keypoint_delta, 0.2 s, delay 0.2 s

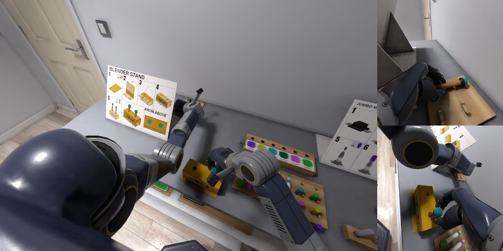R 96 536 274, -3 100 -1, -41 0 91, 20, tips 16 28 124, 24 63 125, 6 64 125, -10 43 56, -22 42 50. L -27 624 746, 17 76 63, 90 14 -41, 10, tips 15 -34 125, 25 -58 126, 6 -59 125, -10 -40 61, -21 -40 55. Base. Head 36 47. Camera 653, 0 73 68, 100 0 0

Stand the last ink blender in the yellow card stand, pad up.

R500502501504500489496500507t500494500i500506500m500504500r500500500l500500500 L500500500491499505509502496t501488497i498508498m500505498r500499496l500499497 B500500500
